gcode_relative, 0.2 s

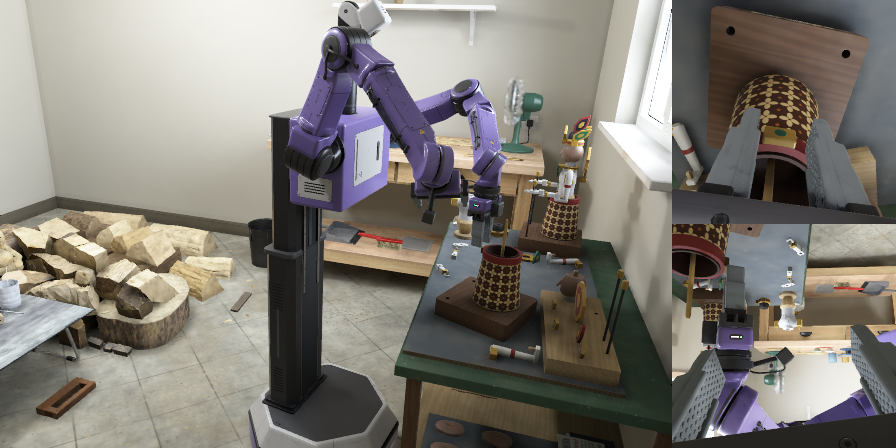R 416 -218 380, -9 80 -60, -96 -22 -14, 94. L 478 -16 224, 2 -1 -100, 24 97 -1, 36. Base. Camera 740 -1403 750, -42 84 -34, 89 46 3

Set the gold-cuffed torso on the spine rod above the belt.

T2 G91 G1 X-5.8 Y18.4 Z25.1 A0.0 B-0.1 C-2.6 S75.8
